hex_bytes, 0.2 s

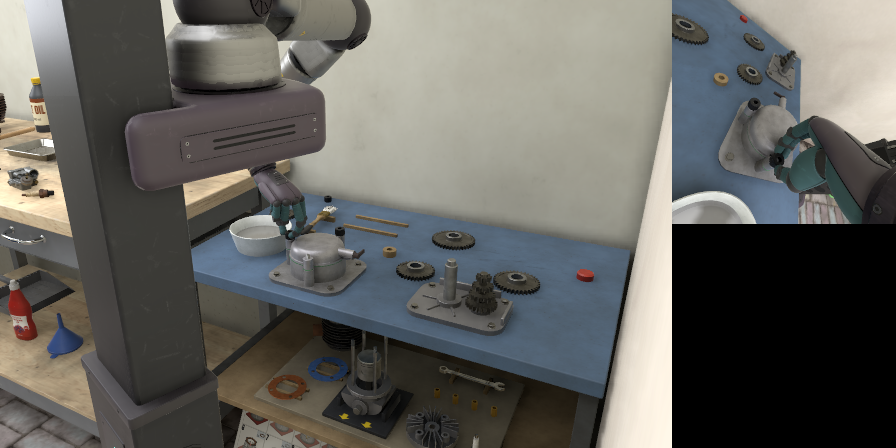R -108 484 1138, 0 100 -1, 74 -1 -67, 13, tips 12 32 124, 24 60 125, 10 60 125, -10 43 56, -22 42 51. Base. Camera 572, -1 38 92, 100 1 0

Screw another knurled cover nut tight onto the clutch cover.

80C8038007F68049B7FFF8087E88187FC81680C80180280D800800800800800800800800800
